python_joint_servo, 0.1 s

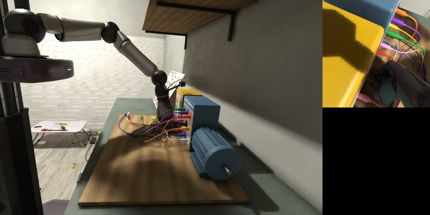R joints -51 84 -53 81 66 37 78, 620 138 853, 26 41 -87, 7 -91 -41, 0, tips 16 37 105, 19 53 107, 7 45 64, -10 42 57, -22 41 52. Torso joints 827. Base. Camera 557 -652 1154, 0 97 -26, 100 1 6
arm.servo_j([-0.886, 1.467, -0.922, 1.408, 1.151, 0.640, 1.363])
arm.gripper.move(0.000)
arm.move_thumb(0.016, 0.037, 0.105)
arm.move_index(0.019, 0.053, 0.107)
arm.move_middle(0.007, 0.045, 0.064)
arm.move_ring(-0.010, 0.042, 0.057)
arm.move_little(-0.022, 0.041, 0.052)
torso.move(0.827)
base.move(0.000, 0.000, 0.000)

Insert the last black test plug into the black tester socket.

arm.servo_j([-0.889, 1.459, -0.923, 1.415, 1.147, 0.642, 1.359])
arm.gripper.move(0.008)
arm.move_thumb(0.017, 0.030, 0.107)
arm.move_index(0.018, 0.064, 0.108)
arm.move_middle(0.007, 0.044, 0.072)
arm.move_ring(-0.010, 0.041, 0.062)
arm.move_little(-0.021, 0.040, 0.058)
